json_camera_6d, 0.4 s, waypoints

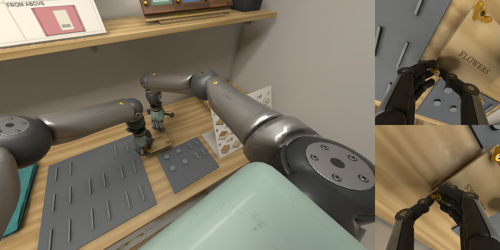R -165 8 841, 0 66 75, -14 75 -65, 14, tips 0 -15 144, 23 11 145, 0 17 146, -23 11 146. L -217 130 730, -1 65 76, 56 -62 54, 13, tips 0 15 145, 23 -11 146, 0 -15 147, -23 -11 145. Base. Head -34 49. Camera 705, 0 -66 -75
{"right": {"position": [-0.165, 0.008, 0.841], "rotation": [0.990, 0.106, -0.092, -0.140, 0.746, -0.651], "gripper": 0.014, "thumb": [0.000, -0.015, 0.144], "index": [0.023, 0.011, 0.145], "middle": [0.000, 0.017, 0.146], "ring": [-0.023, 0.011, 0.146]}, "left": {"position": [-0.217, 0.130, 0.730], "rotation": [-0.825, -0.433, 0.363, 0.565, -0.623, 0.541], "gripper": 0.013, "thumb": [0.000, 0.015, 0.145], "index": [0.023, -0.011, 0.146], "middle": [0.000, -0.015, 0.147], "ring": [-0.023, -0.011, 0.145]}, "base": [0.000, 0.000, 0.000], "head": [-0.593, 0.850]}

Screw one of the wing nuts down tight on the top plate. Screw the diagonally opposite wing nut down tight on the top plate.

{"right": {"position": [-0.165, 0.011, 0.845], "rotation": [0.989, 0.110, -0.097, -0.146, 0.746, -0.649], "gripper": 0.001, "thumb": [0.000, -0.012, 0.143], "index": [0.023, 0.012, 0.146], "middle": [0.000, 0.012, 0.146], "ring": [-0.023, 0.012, 0.146]}, "left": {"position": [-0.215, 0.130, 0.730], "rotation": [-0.690, -0.548, 0.473, 0.724, -0.522, 0.451], "gripper": 0.000, "thumb": [0.000, 0.011, 0.143], "index": [0.023, -0.010, 0.146], "middle": [0.000, -0.009, 0.145], "ring": [-0.023, -0.011, 0.145]}, "base": [0.000, 0.000, 0.000], "head": [-0.591, 0.850]}
